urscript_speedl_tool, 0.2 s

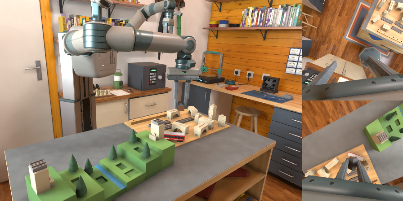R 140 284 874, 1 100 0, -100 1 -5, 31. L 123 36 1611, 0 100 0, -35 0 -94, 128. Base. Camera 470, 1 29 96, 100 -4 0

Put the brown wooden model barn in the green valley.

speedl(in_tool([0.198, 0.130, -0.037, 0.00, 0.04, 0.59]), a=5) # right
rq_move(255) # right
speedl(in_tool([0.000, 0.000, 0.000, 0.00, 0.00, 0.00]), a=5) # left
rq_move(0) # left
set_base([0.000, 0.000, 0.00])
